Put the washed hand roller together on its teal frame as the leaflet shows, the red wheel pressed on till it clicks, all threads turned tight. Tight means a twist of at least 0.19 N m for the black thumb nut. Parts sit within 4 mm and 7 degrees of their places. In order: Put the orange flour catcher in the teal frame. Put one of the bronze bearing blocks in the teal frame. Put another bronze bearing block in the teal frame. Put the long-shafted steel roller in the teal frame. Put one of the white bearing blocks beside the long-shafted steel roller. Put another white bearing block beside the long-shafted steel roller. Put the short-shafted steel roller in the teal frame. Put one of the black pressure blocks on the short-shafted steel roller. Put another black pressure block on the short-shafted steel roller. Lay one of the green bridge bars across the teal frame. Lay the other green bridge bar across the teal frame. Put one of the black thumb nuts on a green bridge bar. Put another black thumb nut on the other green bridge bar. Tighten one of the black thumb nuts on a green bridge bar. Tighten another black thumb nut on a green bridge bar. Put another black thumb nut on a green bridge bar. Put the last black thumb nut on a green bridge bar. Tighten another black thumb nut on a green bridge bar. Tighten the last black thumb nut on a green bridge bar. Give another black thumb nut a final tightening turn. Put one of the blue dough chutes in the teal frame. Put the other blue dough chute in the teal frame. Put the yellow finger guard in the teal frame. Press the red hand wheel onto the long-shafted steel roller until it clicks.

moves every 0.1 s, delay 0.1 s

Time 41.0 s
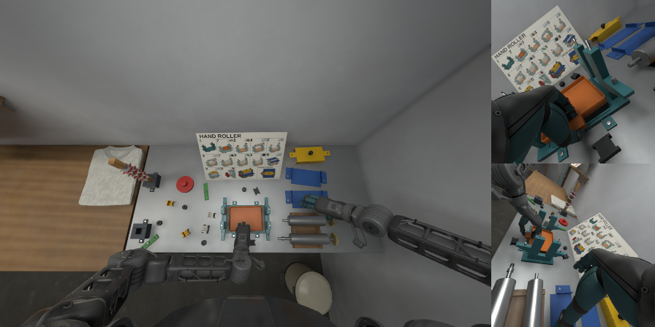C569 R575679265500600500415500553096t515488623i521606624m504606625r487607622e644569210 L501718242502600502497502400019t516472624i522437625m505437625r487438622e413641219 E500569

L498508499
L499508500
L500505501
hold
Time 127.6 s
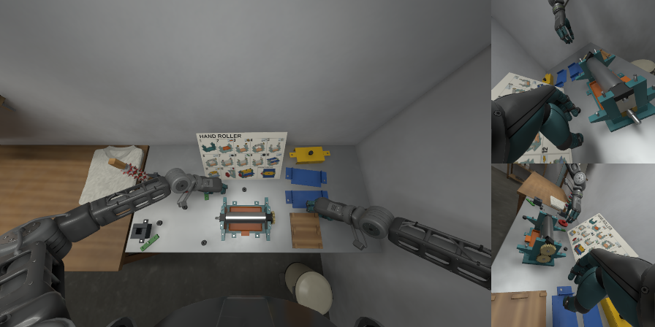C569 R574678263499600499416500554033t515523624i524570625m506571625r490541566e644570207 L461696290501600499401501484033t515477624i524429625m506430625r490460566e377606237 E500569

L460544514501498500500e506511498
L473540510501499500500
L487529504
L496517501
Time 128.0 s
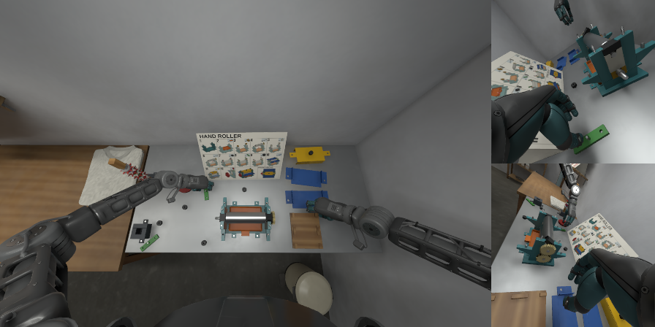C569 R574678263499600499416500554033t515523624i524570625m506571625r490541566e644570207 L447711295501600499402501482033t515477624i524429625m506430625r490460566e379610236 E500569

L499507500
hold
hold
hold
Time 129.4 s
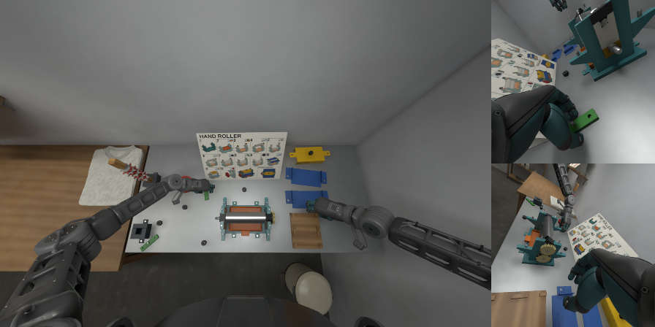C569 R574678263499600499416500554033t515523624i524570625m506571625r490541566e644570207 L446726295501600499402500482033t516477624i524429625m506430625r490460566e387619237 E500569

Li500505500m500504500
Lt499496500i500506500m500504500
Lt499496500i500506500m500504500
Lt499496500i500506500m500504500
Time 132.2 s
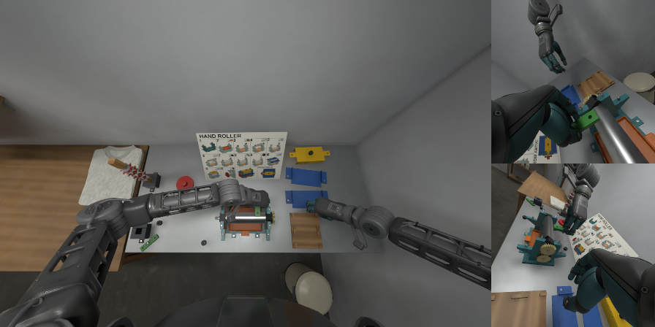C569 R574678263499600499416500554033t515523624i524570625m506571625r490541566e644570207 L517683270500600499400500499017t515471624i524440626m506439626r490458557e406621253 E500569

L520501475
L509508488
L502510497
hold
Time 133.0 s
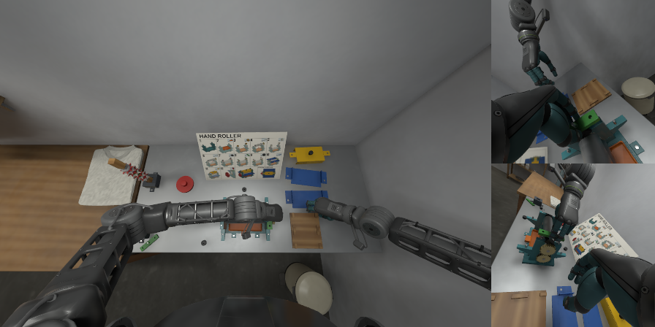C569 R574678263499600499416500554033t515523624i524570625m506571625r490541566e644570207 L527685259500600499400500500017t515471624i524440626m506439626r490458557e414627251 E500569

L501503502500500499500
L502507503501500498500
L502509502
L501509500
L500510500
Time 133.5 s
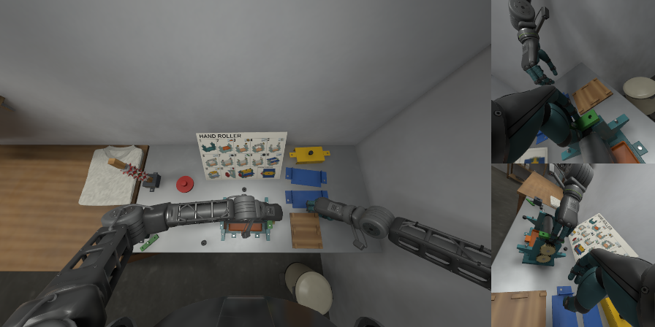C569 R574678263499600499416500554033t515523624i524570625m506571625r490541566e644570207 L528687259502600500400502500017t515471624i524440626m506439626r490458557e414628250 E500569

L500510500
L500507500
hold
hold
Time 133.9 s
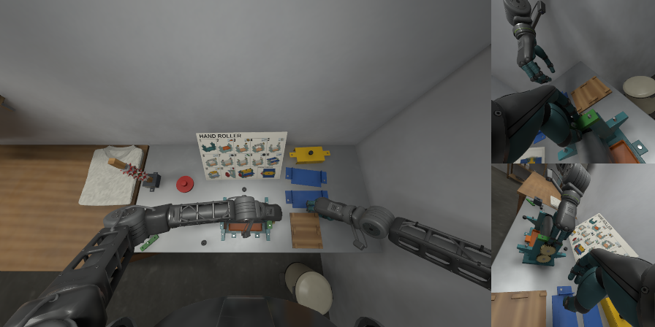C569 R574678263499600499416500554033t515523624i524570625m506571625r490541566e644570207 L528690259502600500400502500017t515472624i524440626m506439626r490458557e414629250 E500569

hold
Lt501492498i500504498m500503498
Lt500501500i500501500m500501500
Lt500502500i500498500m500498500
Lt500504500i499496500m500496500
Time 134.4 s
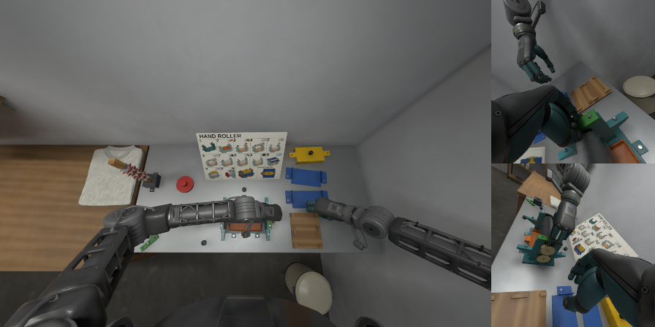C569 R574678263499600499416500554033t515523624i524570625m506571625r490541566e644570207 L528690259502600500400502500019t515473625i524439626m506439626r490458557e414629250 E500569

Lt500507500i500488500m500490500r500501502
Li500488500m500492500r500501505
Lt500506500i500490500r500502506
Li500497500r500501506
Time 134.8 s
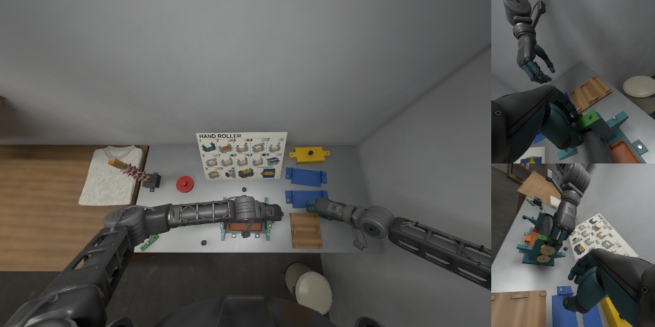C569 R574678263499600499416500554033t515523624i524570625m506571625r490541566e644570207 L528690260502600500400502500033t515478625i524430626m506430626r490459559e414629250 E500569

Li500502500r500501504
Li500504500r500500503
Lt500501500
L500500500
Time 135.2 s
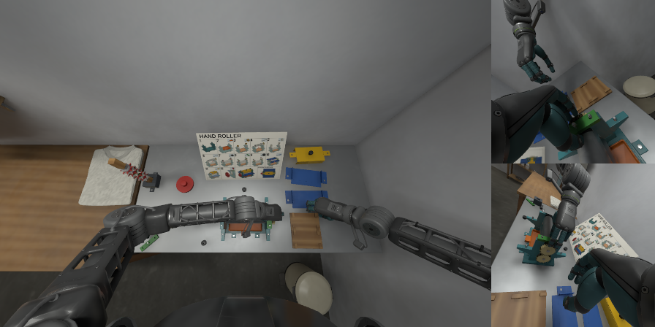C569 R574678263499600499416500554033t515523624i524570625m506571625r490541566e644570207 L528690260502600500400502499036t515481624i523429626m506429625r490460565e414629250 E500569

L500493500t501500500
L500481500t500497500i500502500m500502500
L490475497t501491499i500504499m500504499r500500499
L474478492t501486498i500506499m500506498r500500497
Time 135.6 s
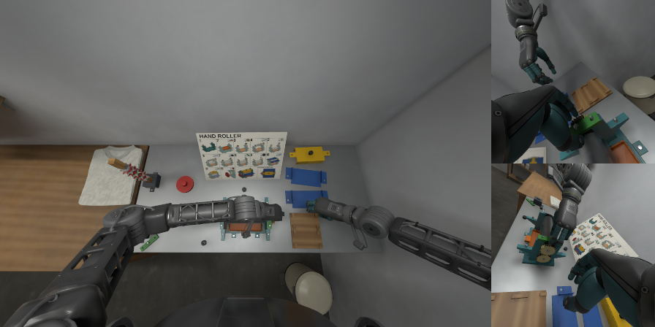C569 R574678263499600499416500554033t515523624i524570625m506571625r490541566e644570207 L528687259502600500400502499035t515480624i523430626m506430625r490460566e414628250 E500569

L455485487500501500500t500499500i500498500m500499500r500500501
L442491484499503500500
L435496483500506501500t499506501r500500502
L433499484500511501500
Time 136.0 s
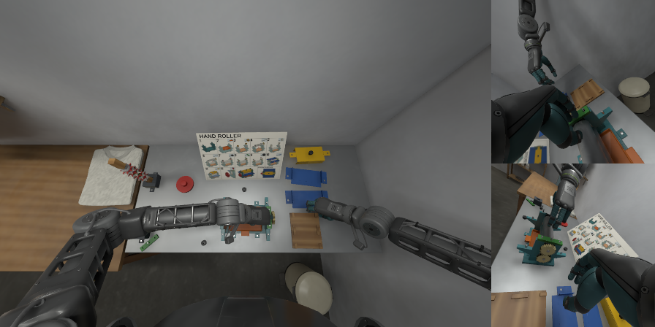C569 R574678263499600499416500554033t515523624i524570625m506571625r490541566e644570207 L511680255502600500400502501028t515474624i523431625m506431625r490460566e397622246 E500569

L433502485500514501500
L433506487500516502500
L433509487500516502500
L433511487500516502500
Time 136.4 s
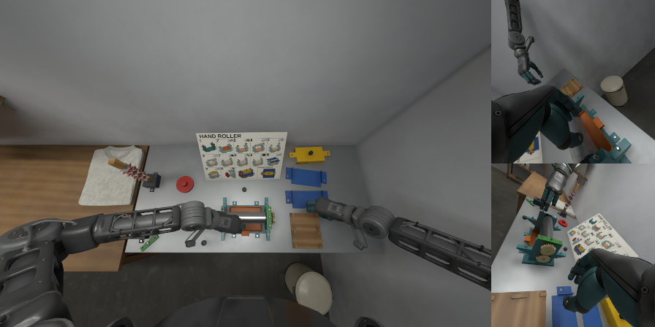C569 R574678263499600499416500554033t515523624i524570625m506571625r490541566e644570207 L483680248501600500402501519031t515476624i523430625m506430625r490460566e376605238 E500569

L432513488500516502500
L433515489500516502500
L433517491500516502500
L434519491501517501500
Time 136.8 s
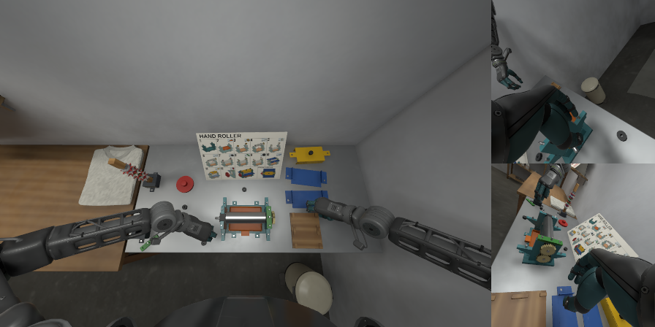C569 R574678263499600499416500554033t515523624i524570625m506571625r490541566e644570207 L455685243499600501409499541031t515476624i523430625m506430625r490460566e364590226 E500569

L434520491501517501500
L435522492501516502500
L435524493500516502500
L435525494500515502500
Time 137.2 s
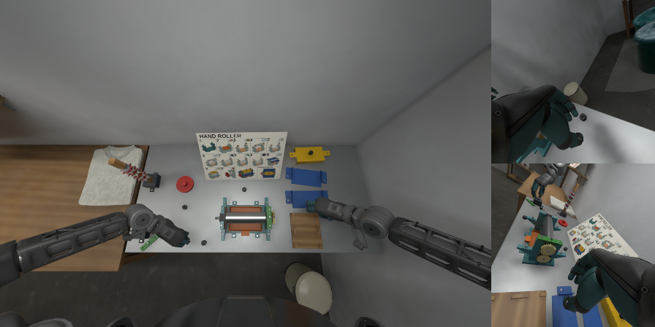C569 R574678263499600499416500554033t515523624i524570625m506571625r490541566e644570207 L427694239498600502420497560031t515476624i523430625m506430625r490460566e360582218 E500569

L436526494500512501500
L437528495500507501500
L444527496e501503503
L455524498
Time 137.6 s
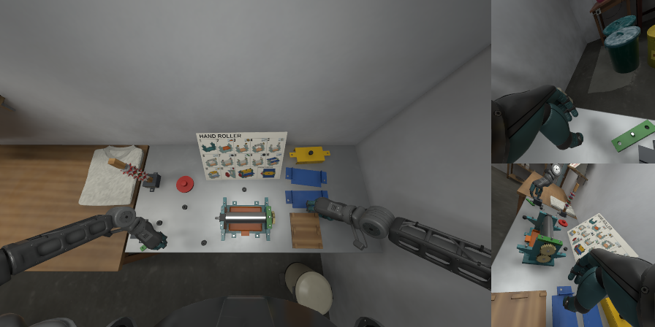C569 R574678263499600499416500554033t515523624i524570625m506571625r490541566e644570207 L400705237497600503431496573031t515476624i523430625m506430625r490460566e360582216 E500569

L471520500501501500500
L488517499
L498512499
L501506500500500501500
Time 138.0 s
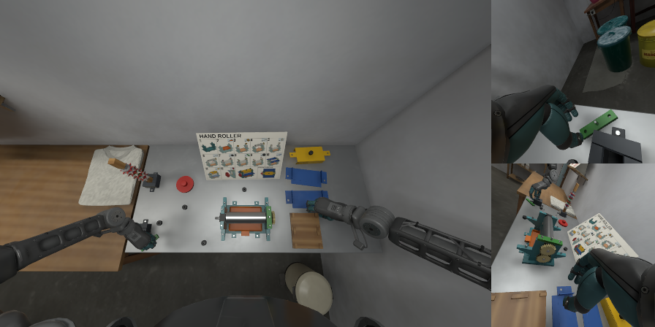C569 R574678263499600499416500554033t515523624i524570625m506571625r490541566e644570207 L387713236497600503432496573031t515476624i523430625m506430625r490460566e361585218 E500569

hold
L500500500
hold
hold
L501513501501500501500
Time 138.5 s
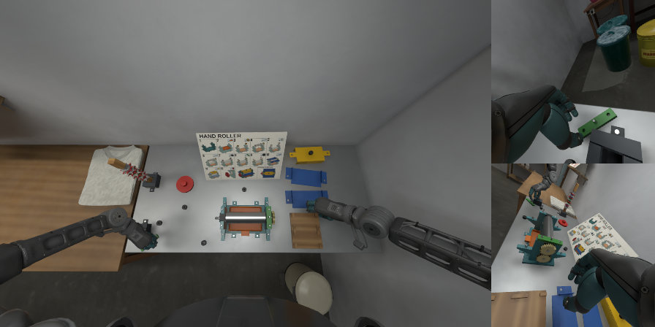C569 R574678263499600499416500554033t515523624i524570625m506571625r490541566e644570207 L387715236497600503432495573031t515476624i523430625m506430625r490460566e361586219 E500569

L502526501501499501500
L503528500
L501521500501500500500
L499512500
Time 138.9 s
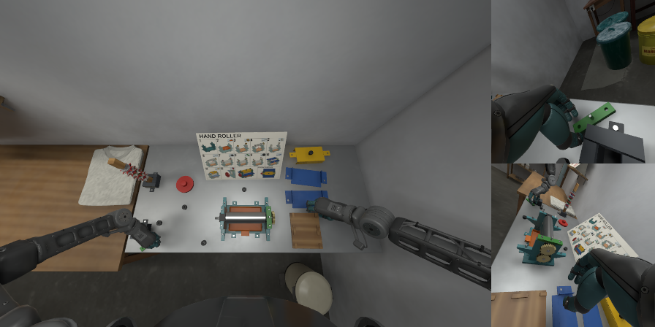C569 R574678263499600499416500554033t515523624i524570625m506571625r490541566e644570207 L387724236496600504432494573031t515476624i523430625m506430625r490460566e365594222 E500569

hold
Lm501499500
hold
Lt500495500i501504500m500504500
hold
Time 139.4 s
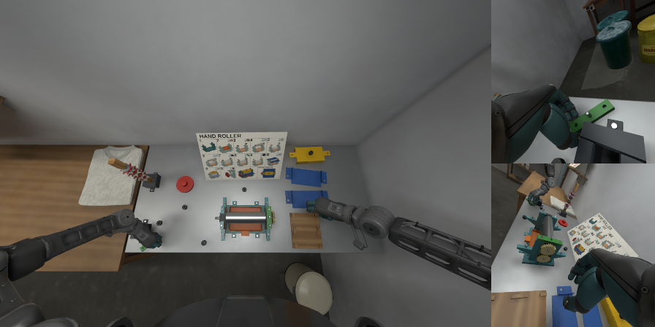C569 R574678263499600499416500554033t515523624i524570625m506571625r490541566e644570207 L387725236496600504432494573031t515476624i523430625m507430625r490460566e365594222 E500569

Lm500505500
R500500500 Lt500496500i500504500m500505500
Lt500496500m500505500
Lt500501500i500504500m500502500
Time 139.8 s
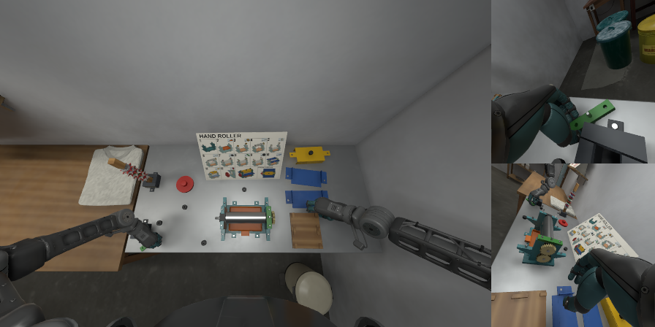C569 R574678263499600499416500554033t515523624i524570625m506571625r490541566e644570207 L387725236496600504432495573022t515471624i524433625m506436625r490460566e365594222 E500569

Li500504500m500499500
Li500504500
Li500504500
Lt500495499i499501500m500502499
Lt501487497i499504499m500506498r500500498
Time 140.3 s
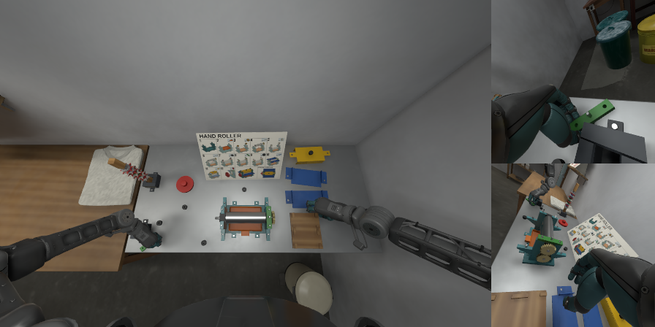C569 R574678263499600499416500554033t515523624i524570625m506571625r490541566e644570207 L387725236496600504432495573021t515473624i524436625m506436625r490460566e365594222 E500569

Lt502480494i498508497m499510496r500500497
L500501502t502480494i499510497m499511496r500500497
L501493502r500500497
L506484504r500500497
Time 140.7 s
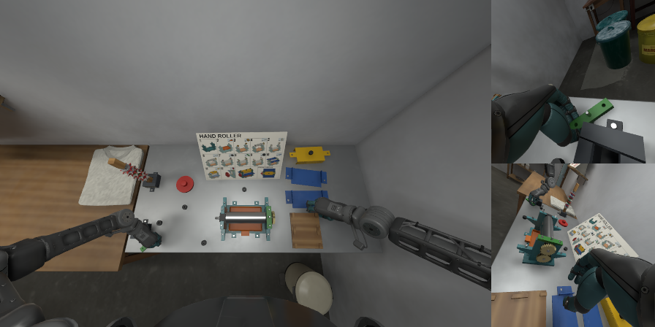C569 R574678263499600499416500554033t515523624i524570625m506571625r490541566e644570207 L387725236496600504432494573017t515469624i523437625m506438625r490460563e365594222 E500569

L518477509500499500500r500500497
L533474516500497500500t501481493r500500497
L546473521500492500500t501491497i499504499m500505499r500499497
L552473522500486500500r500499497e499492506
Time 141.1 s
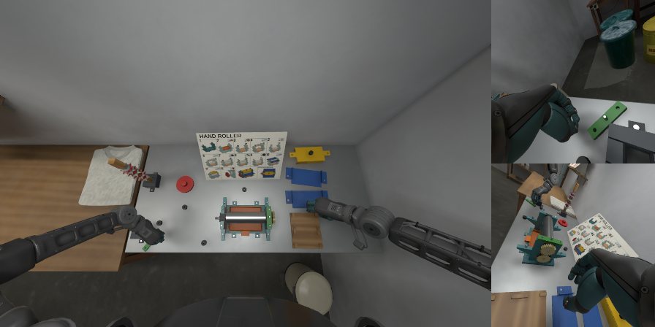C569 R574678263499600499416500554033t515523624i524570625m506571625r490541566e644570207 L397716241495600505430494571000t516454619i523444623m505447621r490460559e363589221 E500569

L553472522500482500500t499510505i501498503m501498504r500500507
L554472523500481500500t499508504m501499503
L550475520500482500500t499505503i501501501m501501502
L530485512500489500500t499499501i500505500m500504500
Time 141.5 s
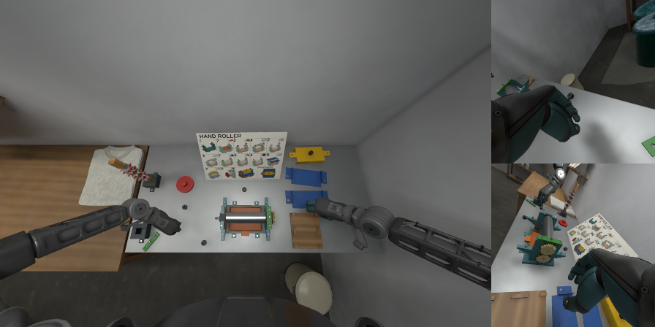C569 R574678263499600499416500554033t515523624i524570625m506571625r490541566e644570207 L419704250494600503414493551001t515461623i524442626m506446625r490460565e363587223 E500569

Li500506500m500503500r500500501
L500500499t500497501i500505500
Lt500496499i499503499m500502499
Lt501487495i498506497m499507497r500500498
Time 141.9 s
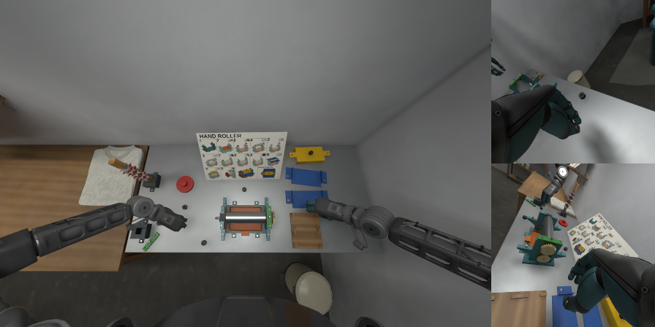C569 R574678263499600499416500554033t515523624i524570625m506571625r490541566e644570207 L424702252493600503411493546000t515459625i524448626m507449625r490460566e363587224 E500569

L498501498500501500500t501489495i499505498m499506497r500500497
L495503495500503500500t501498498i500498499m500498499r500500499
L491508491499508500500t500509500i501490500m500489500r500500501
L486516488499517500500t500513501i501487500m500486500r500500502
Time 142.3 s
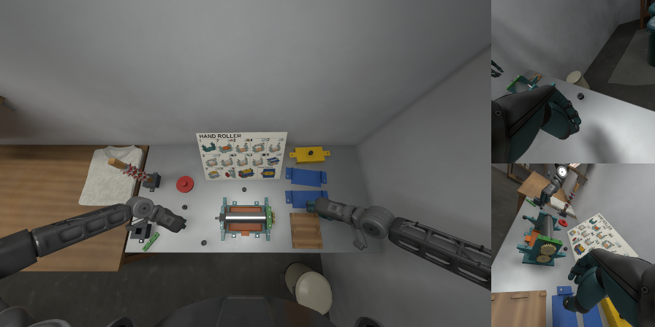C569 R574678263499600499416500554033t515523624i524570625m506571625r490541566e644570207 L422703250494600503414493550000t515458623i524446624m506446624r490460564e363587224 E500569

L482521486499525499500i500490501m500489501
L477523483499531499500t500507501
L472521481498533499500
L468517482498534500500
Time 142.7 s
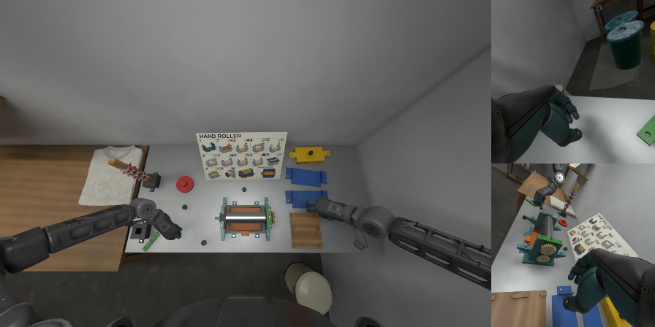C569 R574678263499600499416500554033t515523624i524570625m506571625r490541566e644570207 L413712243497600503441496581019t515470624i524436625m506436625r490460566e365592227 E500569

L465511483498534500500
L463506484498534500500
L462501486498534500500e498495501
L462496487498535500500e496490499
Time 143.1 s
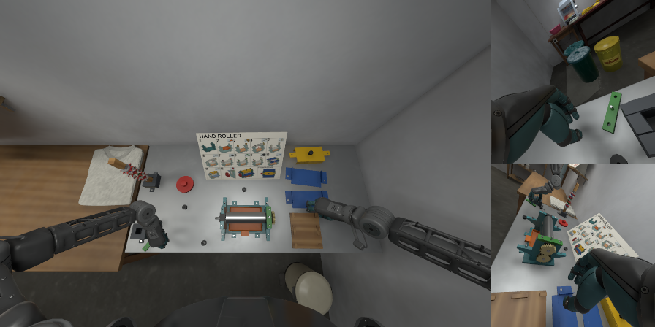C569 R574678263499600499416500554033t515523624i524570625m506571625r490541566e644570207 L400715237499600502481498598020t515471624i524436625m506435625r490460566e366593227 E500569

L463492489498532500500
L466490491498525500500
L474493494499517500500
L484499497500509500500
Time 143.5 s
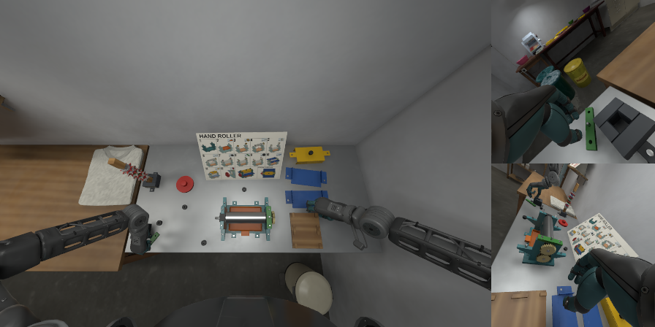C569 R574678263499600499416500554033t515523624i524570625m506571625r490541566e644570207 L385712233500600499522501598020t515471624i524436625m506435625r490460566e364589225 E500569

L493503498
hold
hold
L500500500
hold
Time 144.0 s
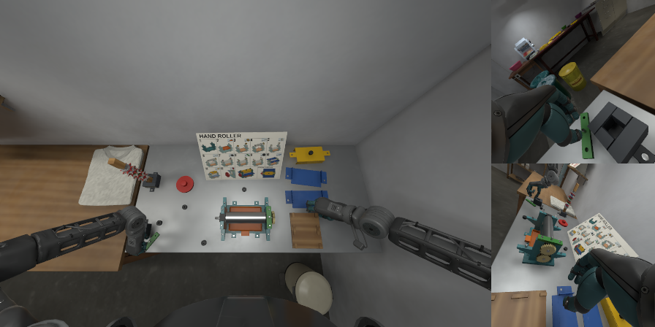C569 R574678263499600499416500554033t515523624i524570625m506571625r490541566e644570207 L382713232500600499527501596020t515471624i524436625m506435625r490460566e363588224 E500569

hold
L501514499
L501527499
L501528499
L500521500
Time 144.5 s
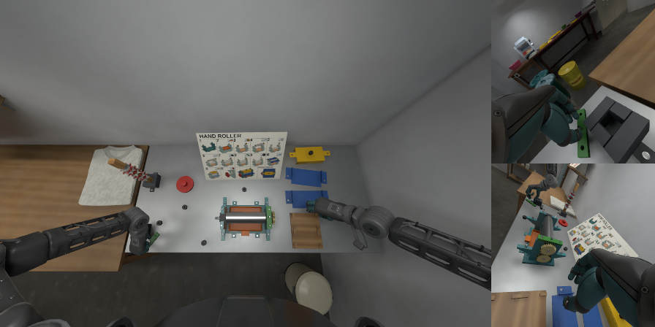C569 R574678263499600499416500554033t515523624i524570625m506571625r490541566e644570207 L382720232500600499527501596020t515471624i524436625m506435625r490460566e365592226 E500569

L499511500
L500504500
hold
Li500499500
Lt500495500i500504500m500505500
hold
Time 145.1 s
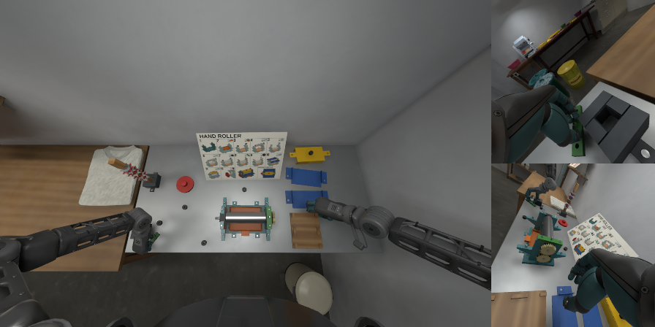C569 R574678263499600499416500554033t515523624i524570625m506571625r490541566e644570207 L382723232500600500527500596019t515470624i523436625m506435625r490460566e367595228 E500569

Li500505500m500505500
Lt500494500i500505500m500505500
Li500505500m500505500
Lt501494500i500505500m500505500
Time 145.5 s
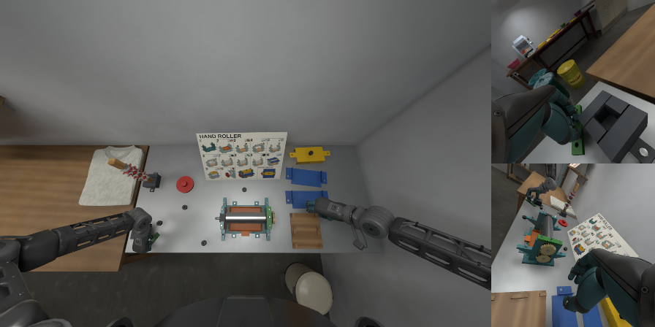C569 R574678263499600499416500554033t515523624i524570625m506571625r490541566e644570207 L382723232500600500527500596011t514468625i524441625m506441625r490460566e367595228 E500569

Lt501492499i500506500m500500499
Lt500491499i500506500m500499499
Lt500491499
Lt501493498i499504498m500504499
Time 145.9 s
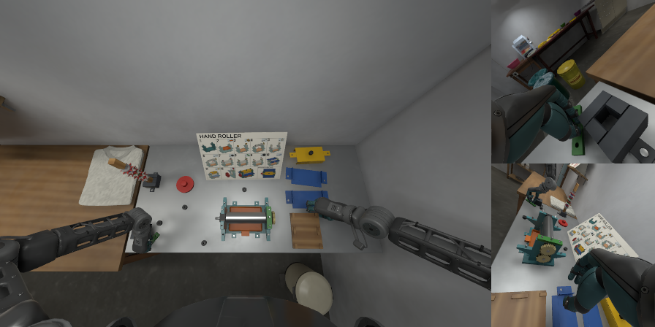C569 R574678263499600499416500554033t515523624i524570625m506571625r490541566e644570207 L382723232500600500527500596003t515463625i524447626m506443625r490460566e367595228 E500569

Lt502486495i498507497m499509498r500500498
L501503498t503479491i497510495m499513495r500500497
Lt503479490
L500501499499499500500i498508497m500508496r500500497
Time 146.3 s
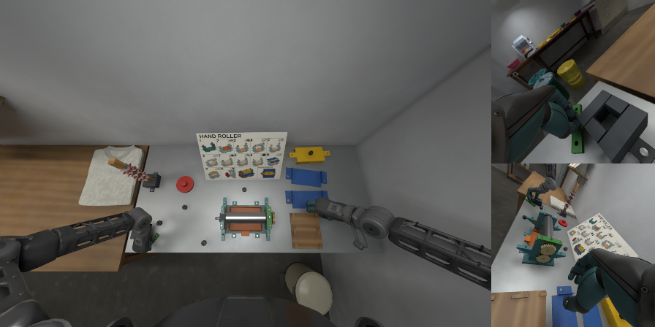C569 R574678263499600499416500554033t515523624i524570625m506571625r490541566e644570207 L382723232500600500527500596000t515454623i523453624m506449624r490459564e367595228 E500569

L500501499t503484492r500500497
hold
Lm499507496r500499497
L500501500
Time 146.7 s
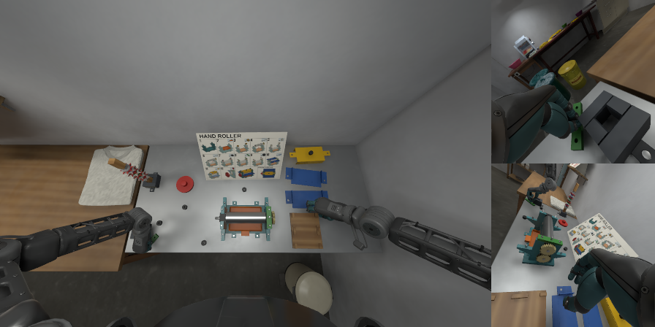C569 R574678263499600499416500554033t515523624i524570625m506571625r490541566e644570207 L382723232500600499526501597000t515454622i524453624m507449624r490459560e367595228 E500569

L500497500r500499497
L500492500
L500488500t503484493i497508496r500499498
L499488500
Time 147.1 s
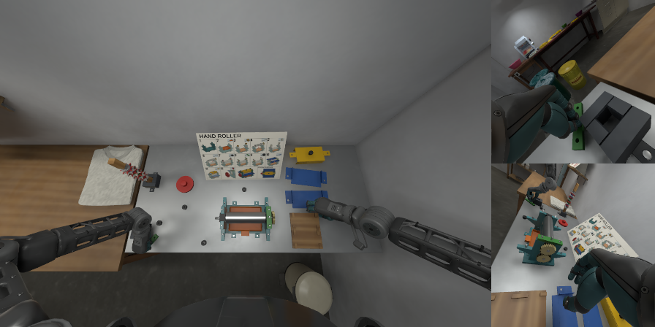C569 R574678263499600499416500554033t515523624i524570625m506571625r490541566e644570207 L382721232500600499526501597000t514453622i524453625m506449624r490458557e366593227 E500569

L500493500r500499499
hold
hold
hold
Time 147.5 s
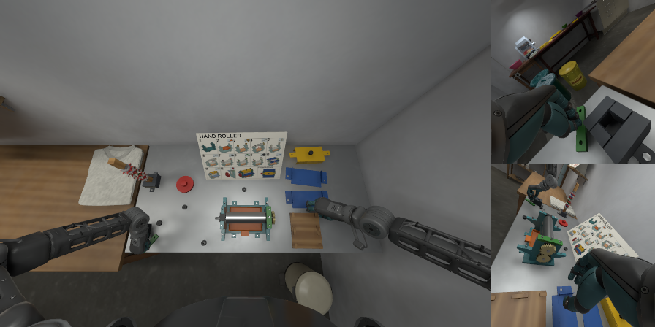C569 R574678263499600499416500554033t515523624i524570625m506571625r490541566e644570207 L382719232500600499526501597000t515453622i524452625m506449624r490457556e365592226 E500569

L500500500500501500500t503485493i497508496
L500500500500502500500t502494496i498501498m500501498r500501502
L500500500500503500500t501512501i501488501m500488501r500501505
Lt501524502i501479502m500481502r500503507
L500500500500502500500t501525503i502480502m500482503r500502507
